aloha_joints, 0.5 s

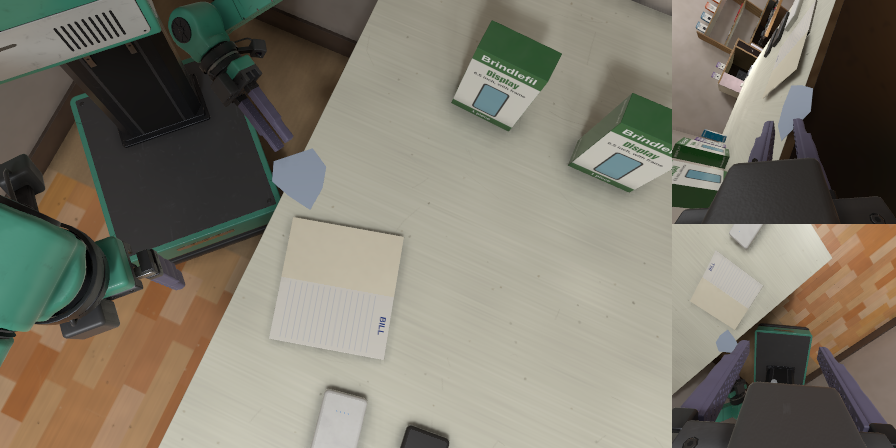R joints 125 7 -110 57 -53 98 -134, 449 24 386, 0 0 -100, 0 -100 0, 80. L joints -8 53 -97 99 -75 -105 85, 212 227 26, 93 30 -22, 0 -59 -80, 21. Torso joints 619. Camera 569 186 958, -20 8 -98, 35 94 1
[-0.142, 0.931, -1.689, 1.731, -1.304, -1.836, 1.480, 0.26, 2.190, 0.126, -1.917, 0.997, -0.925, 1.711, -2.335, 1.00, 0.619]

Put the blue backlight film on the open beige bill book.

[-0.110, 0.898, -1.728, 1.504, -1.436, -1.833, 1.320, 0.26, 2.190, 0.126, -1.917, 0.997, -0.925, 1.711, -2.335, 1.00, 0.619]
